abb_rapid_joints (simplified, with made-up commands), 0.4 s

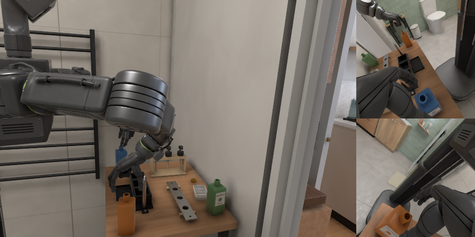R joints 97 55 -121 118 119 -74 -110, 315 -200 150, 0 0 -100, -94 34 0, 66, tips 13 0 105, 20 79 106, 5 78 105, -8 34 55, -18 33 50. L joints 91 62 -110 108 114 -63 -50, 397 222 157, -22 19 -96, 3 98 19, 66, tips 13 0 105, 20 -78 106, 5 -79 105, -8 -33 56, -18 -33 50. Torso joints 784. Base. Camera 156 -821 517, 45 86 -23, 89 -45 4
T_ROB_R: MoveAbsJ [96.7,54.8,-121.2,118.2,119.3,-73.9,-109.7], v10, fine, tool0;
T_ROB_R: g_MoveTo 66.0;
T_ROB_R: Set_thumb [12.6,-0.3,104.9];
T_ROB_R: Set_index [19.6,78.5,105.7];
T_ROB_R: Set_middle [5.4,78.2,105.3];
T_ROB_R: Set_ring [-8.4,33.9,55.5];
T_ROB_R: Set_little [-17.6,33.2,50.2];
T_ROB_L: MoveAbsJ [90.6,61.7,-109.6,108.2,113.6,-62.7,-50.4], v10, fine, tool0;
T_ROB_L: g_MoveTo 66.1;
T_ROB_L: Set_thumb [12.6,0.3,104.9];
T_ROB_L: Set_index [19.6,-78.2,105.6];
T_ROB_L: Set_middle [5.5,-78.6,105.3];
T_ROB_L: Set_ring [-8.4,-33.3,55.6];
T_ROB_L: Set_little [-18.1,-32.7,50.1];
Set_torso [784.3];
Set_base [0.0,0.0,0.0];

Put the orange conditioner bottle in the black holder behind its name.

T_ROB_R: MoveAbsJ [91.8,53.7,-122.5,115.7,115.9,-70.5,-111.6], v80, fine, tool0;
T_ROB_R: g_MoveTo 58.8;
T_ROB_R: Set_thumb [12.6,2.7,104.9];
T_ROB_R: Set_index [19.6,75.5,105.7];
T_ROB_R: Set_middle [5.5,73.2,105.3];
T_ROB_R: Set_ring [-8.5,33.9,55.7];
T_ROB_R: Set_little [-17.2,33.2,50.3];
T_ROB_L: MoveAbsJ [84.7,59.3,-110.6,104.6,111.4,-57.8,-53.1], v100, fine, tool0;
T_ROB_L: g_MoveTo 58.5;
T_ROB_L: Set_thumb [12.6,-2.7,104.9];
T_ROB_L: Set_index [19.6,-74.2,105.5];
T_ROB_L: Set_middle [5.5,-73.6,105.3];
T_ROB_L: Set_ring [-8.4,-33.4,55.3];
T_ROB_L: Set_little [-17.1,-32.7,50.2];
Set_base [-0.2,0.1,0.0];
